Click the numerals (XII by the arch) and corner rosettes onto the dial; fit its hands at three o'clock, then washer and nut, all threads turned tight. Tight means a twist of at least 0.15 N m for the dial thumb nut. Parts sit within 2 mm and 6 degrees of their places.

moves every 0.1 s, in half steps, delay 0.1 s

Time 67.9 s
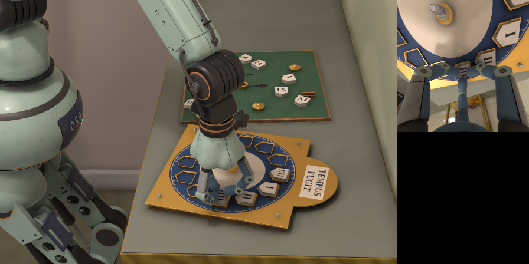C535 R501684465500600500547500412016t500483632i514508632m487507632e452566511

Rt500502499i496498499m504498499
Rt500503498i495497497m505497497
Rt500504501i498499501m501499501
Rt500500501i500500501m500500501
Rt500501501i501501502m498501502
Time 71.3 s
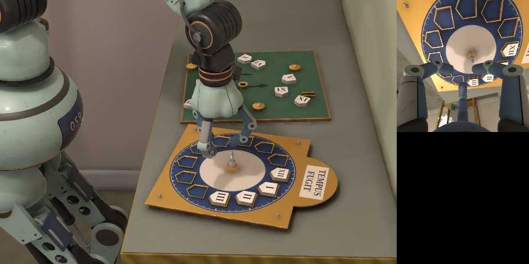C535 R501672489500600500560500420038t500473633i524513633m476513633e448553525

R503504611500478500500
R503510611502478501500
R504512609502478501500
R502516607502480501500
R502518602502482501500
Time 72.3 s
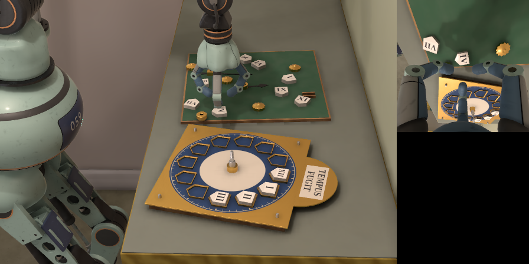C535 R503679541500600499583500444038t500473633i524513633m476513633e450549549

R501512509
hold
hold
R500500500
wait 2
R500510500
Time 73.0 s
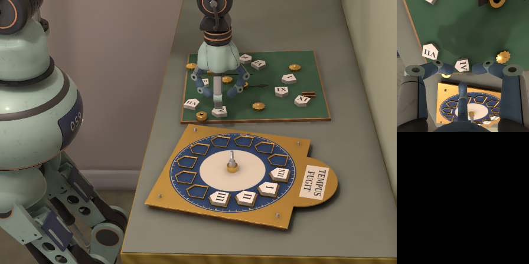C535 R503681542500600500583500444038t500473633i524513633m476513633e451549549

R497518501
R497524501
R500526500
R500526500
R500524500
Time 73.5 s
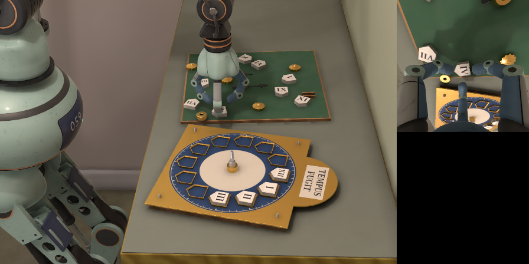C535 R503686543500600500583500444038t500473633i524513633m476513633e455553549

R500516500
R500510500
hold
hold
Rt500505500i496498500m504498500
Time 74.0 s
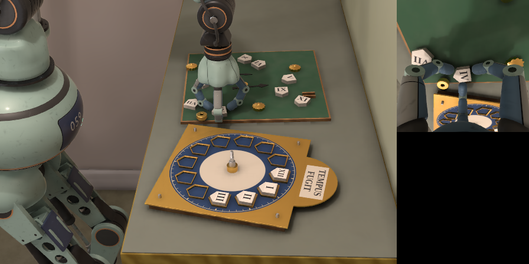C535 R503690543500600500583500444038t500473633i524513633m476513633e456554549

hold
Ri496498500m504498500
Rt500503500i496498500m504498500
Rt500499499i499500499m501499499
Rt500501498i496497497m505497497
Rt500505496i492495494m508495494
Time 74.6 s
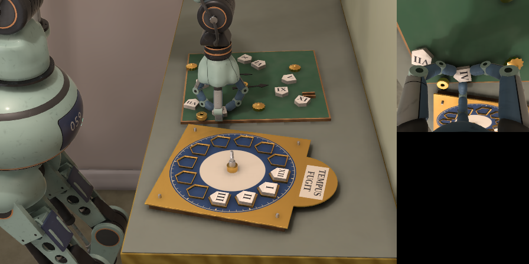C535 R503690543500600500583500444030t500477633i520512633m480511633e456554549

Rt500507496i490494494m510494494
hold
R500496500
R500492500m509495495
R500488500i491494495
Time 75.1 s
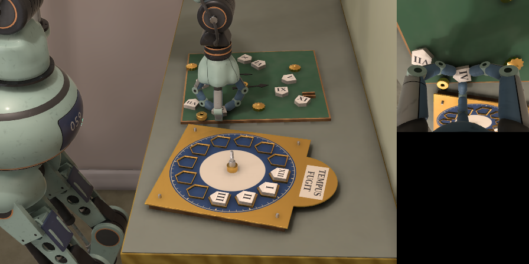C535 R503689543500600500583500444028t500478632i519511632m481510632e456554549

R500484500
R499482502
R500482500
R500484500
R500490500
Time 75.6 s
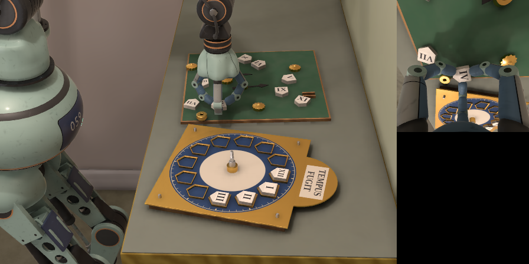C535 R503685543500600500583500444027t500478632i519511632m481510632e453551549

R500496500
hold
R500500500
hold
Ri492493494
R499496493500502500500
R498490484
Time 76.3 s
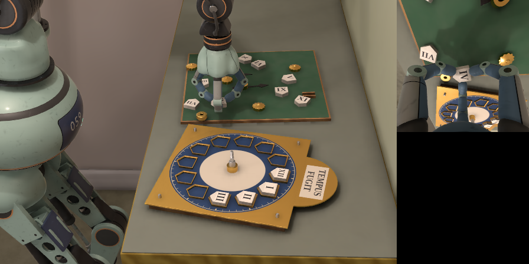C535 R503683542500600500583500444027t500477632i519510632m482510632e452551549

R495484470500504500500
R494482457500508500500
R489480442500510500500
R488480428499512502500t500507496m508494495
R486480410499514502500
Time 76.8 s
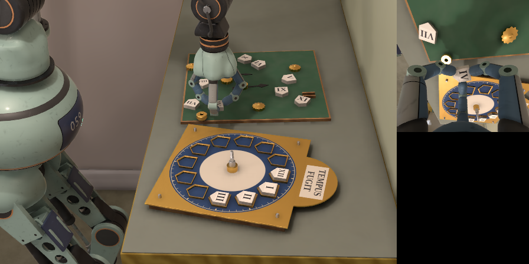C535 R500679529500600500578500438027t500477632i519510632m482510632e449548543

R485482399500516500500
R482484394498518499500
R481484391498520499500
R481490391500520500500
R481496391499518502500
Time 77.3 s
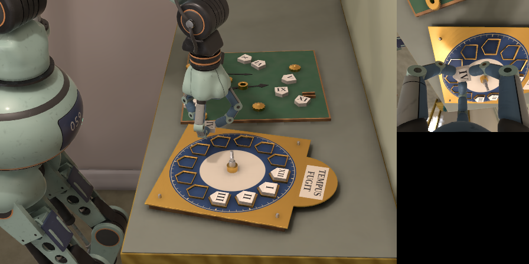C535 R496674500500600501567500425027t500477632i519510632m482510632e445549531

R483502396497518501500
R486508406498516499500
R485518419500514500500
R489526435498510499500i492492494m507494496
R493528452497508501500
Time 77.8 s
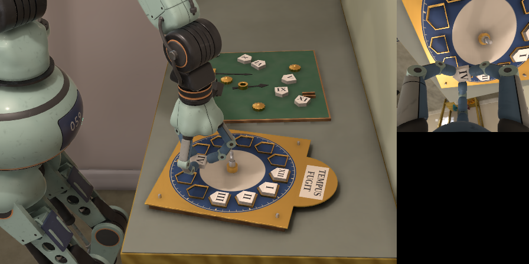C535 R491678476500600501556500417027t500477632i519510632m481510632e446555519

R494528465
R495524481498502499500
R499520491
R498512499
R500506500500500500500
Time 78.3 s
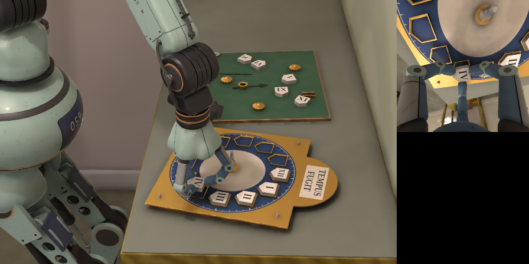C535 R491683471500600500554500416027t500477632i519510632m481510632e448560514

hold
R500502500
hold
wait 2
R502504501500502500500
R502506501
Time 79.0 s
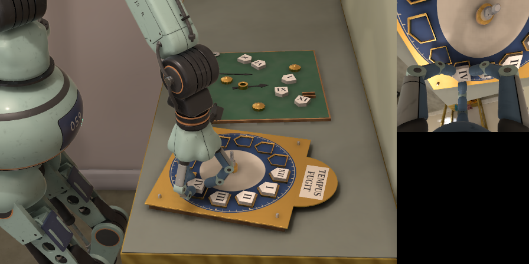C535 R491684471500600500553500415027t500477632i519510632m481510632e448560514

R499508502
R499508502
R499508502500502500500
R500506500
R500504500
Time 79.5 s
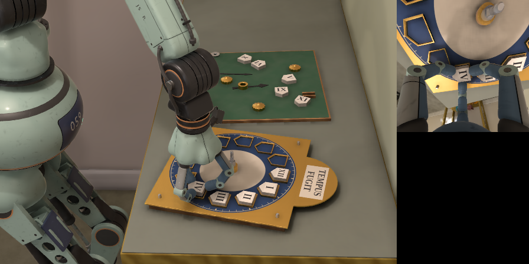C535 R491686471500600500552500415027t500477632i519510632m481510632e449561514

R500504500t500506497i495494496m505496497
R500502500t500502499i498498499m502498499
Rt500499500i501501500m499500500
Rt500497500i502502500m497501500
Ri502501500
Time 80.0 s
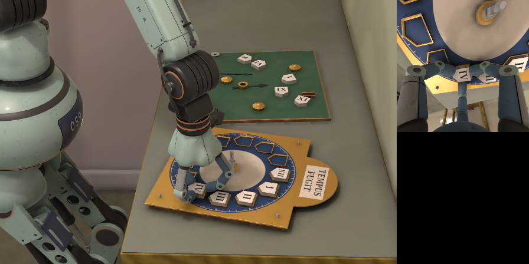C535 R491687471500600500552500415030t500475632i520511632m480510632e449561513

Rm499501500
Ri501501500m499501500
Ri501501500m499502500
hold
Rt500501500
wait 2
R500494500
R500488500
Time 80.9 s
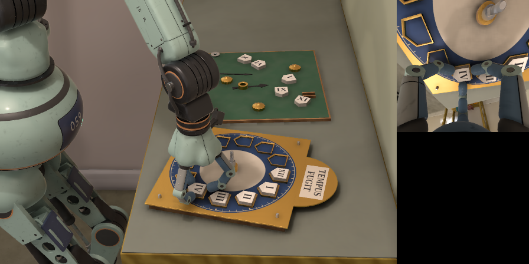C535 R491686471500600500552500415034t500475632i522512632m478513632e449561514

R497486501
R497490501
R497494501
hold
hold
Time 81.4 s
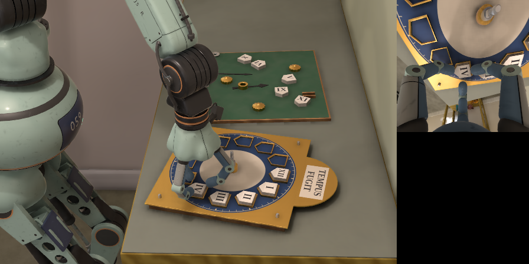C535 R490684471500600500552500415034t500475632i522512632m478513632e448560514

Rt500506500i495498500m505497500
Rt500512500i490495500m510494500
Rt500511500i490494500m510494500
Rt500499499i499499499m501499499
Rt500501498i496497497m504498497
Rt500502500i497499500m503499500
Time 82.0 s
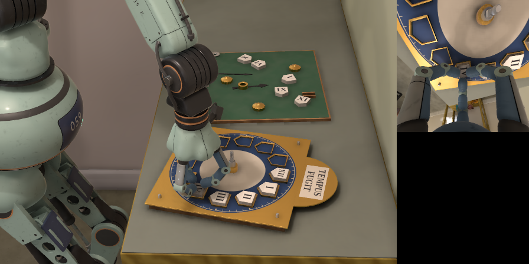C535 R490684471500600500552500415016t500483632i514508632m486508632e448560514

Rt500503501m503499501
Rt500503502m502499502
Rt500502499i497498498m503498498
Rt500499500i500500501m500499500
Rt500501500m500500501
R500502500i501500501
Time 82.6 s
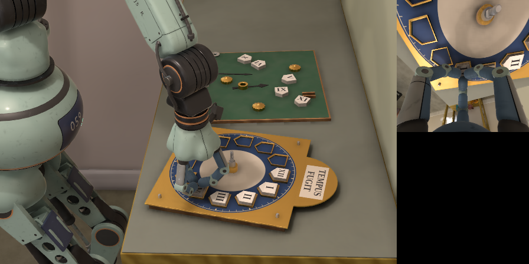C535 R490684471500600500552500415008t500487632i510506632m490505631e448560514

R500506500
R500512500
R500514500
R500518500
R499524502t500499501
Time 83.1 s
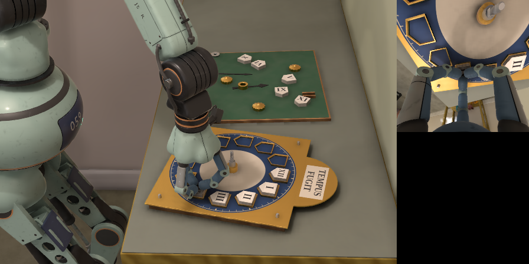C535 R490686471500600500552499415007t500489632i510505632m490506632e448561514

R499532502i500501501
R499538502t500499501m500500501
R499542502t500501501i497499500m503499500
R499544502t500504500i494497498m506496498
Rt500506499i491495496m509495496
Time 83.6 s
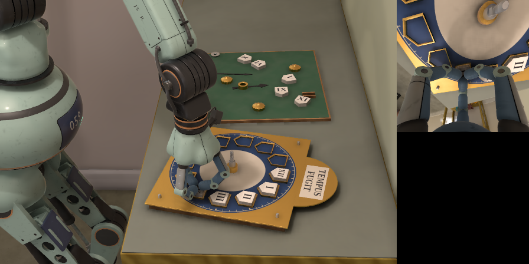C535 R490687471501600499552499415003t500490628i508505628m492505628e449561513

Ri493496498
Rm507496499
hold
R500536500m506496499
R500526500t500501503i496498501m504498501
R500512500t500497505i502501504m498501504
R502494501t500494505i506504505m494503505
R501476503t500488505i510506505m489506505
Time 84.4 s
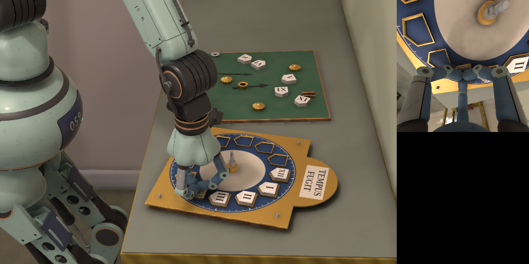C535 R490686471500600500552500415002t500491629i508504629m492504629e448561514

R503462508500498500500t500480503i517510503m483510503
R509458516t500487501i511507501m489507501
R518460531500496500500t500494500i506504500
R526462549500494500500
R535468568500494500500t500501500
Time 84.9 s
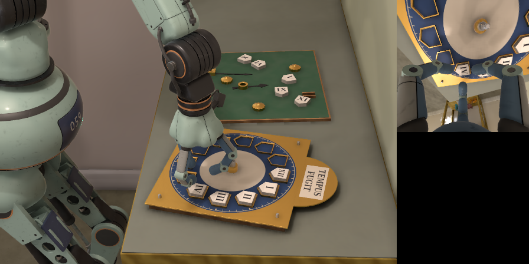C535 R493677476500600500554500416039t500472633i523514633m477514633e446554521

R544472583500492500500
R550480591502490501500
R550486596502488501500
R552490596500486500500
R552496596500484500500
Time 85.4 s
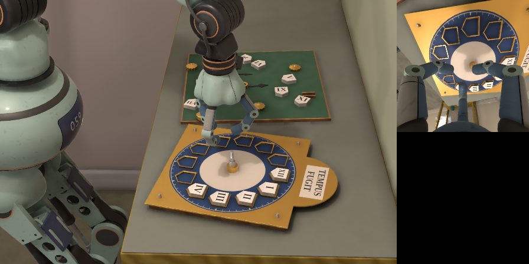C535 R506670500500600499562500421038t500473633i523514633m476514633e449551533

R551502598502482501500
R552504596502482501500
R552506596501482498500
R552510596501482498500
R551514598502482501500
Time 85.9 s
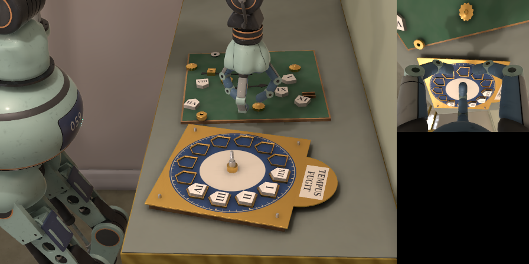C535 R518671524500600499573500431038t500473633i523514633m476514633e454553542

R552516596502482501500
R552518596501484498500
R552518596501484498500
R553518599503486499500
R550518596503488499500
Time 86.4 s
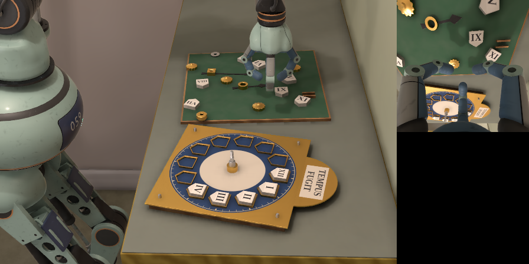C535 R534675553500600499584500445038t500473633i523514633m476514633e465563556

R545518587500490500500
R539518574500492500500
R530516555501494498500
R521514539
R511510522
